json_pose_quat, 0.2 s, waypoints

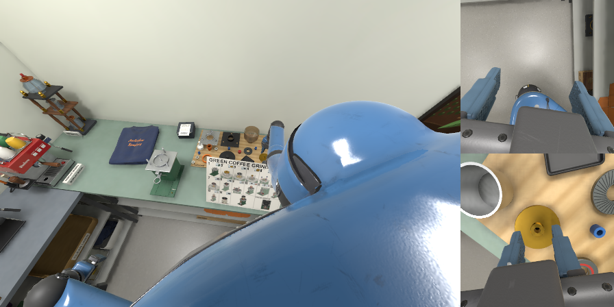R 409 -600 868, -3 18 -98, 99 14 0, 38. L 375 387 1001, 29 18 -94, 50 -86 -1, 94. Base. Head -38 55. Camera 87 -45 1717, 45 -35 -82, -62 -79 0
{"right": {"position": [0.409, -0.600, 0.868], "rotation": [0.068, -0.653, -0.752, -0.058], "gripper": 0.038}, "left": {"position": [0.375, 0.387, 1.001], "rotation": [0.048, -0.951, -0.255, -0.167], "gripper": 0.094}, "base": [0.000, 0.000, 0.000], "head": [-0.663, 0.960]}

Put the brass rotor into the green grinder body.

{"right": {"position": [0.408, -0.598, 0.852], "rotation": [0.067, -0.653, -0.752, -0.058]}}
